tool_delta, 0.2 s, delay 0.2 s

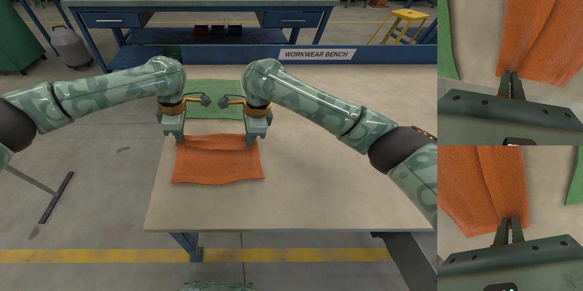R 94 416 349, 0 100 1, -2 -1 100, 9. L -119 416 358, -2 100 0, 1 0 -100, 4. Base. Head 0 52. Camera 1264, 0 78 62, 100 0 0

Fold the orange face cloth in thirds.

R499502503500500500498 L500498504501500500496
